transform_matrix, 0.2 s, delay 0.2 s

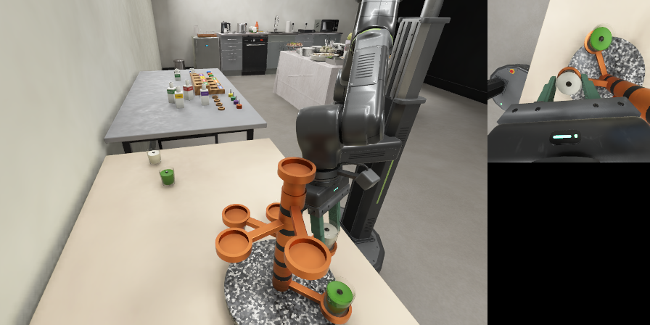R 389 517 117, -14 22 -97, 85 53 0, 48. Camera 628 842 502, -16 -84 -51, -98 18 0
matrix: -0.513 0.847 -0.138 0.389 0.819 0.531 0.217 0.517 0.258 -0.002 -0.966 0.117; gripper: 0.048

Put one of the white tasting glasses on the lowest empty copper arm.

matrix: -0.513 0.847 -0.138 0.390 0.819 0.531 0.217 0.515 0.257 -0.002 -0.966 0.123; gripper: 0.060
